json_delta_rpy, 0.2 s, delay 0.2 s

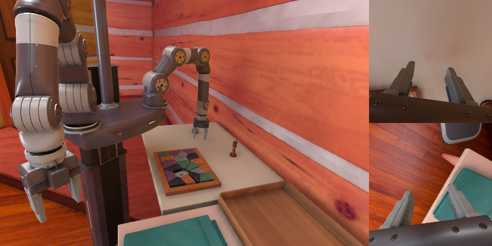R 307 -381 252, -1 0 -100, 1 100 0, 65. L 156 492 58, 0 -1 -100, 81 58 0, 58. Base. Camera 731 -504 614, -53 76 -38, 80 59 5

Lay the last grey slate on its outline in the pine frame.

{"left": {"position": {"x": -28.6, "y": 35.7, "z": 0.0}, "rotation": {"roll": 0.0, "pitch": 0.2, "yaw": -0.3}}}
